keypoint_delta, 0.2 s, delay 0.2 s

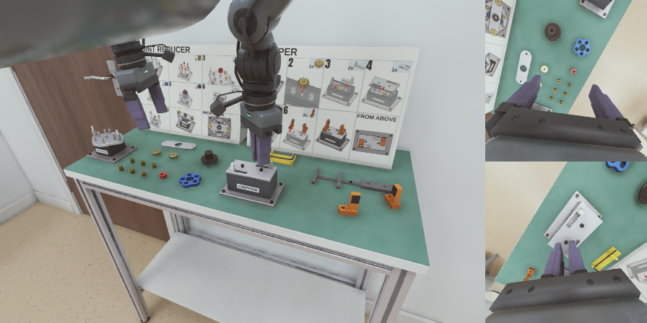R 26 313 526, 0 100 0, -44 0 90, 14. L -241 245 641, 13 99 -1, -16 1 -99, 94. Base. Camera 415, -3 52 85, 100 5 0

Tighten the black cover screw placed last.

R500513500514500513486500487 L500501500 B500500500
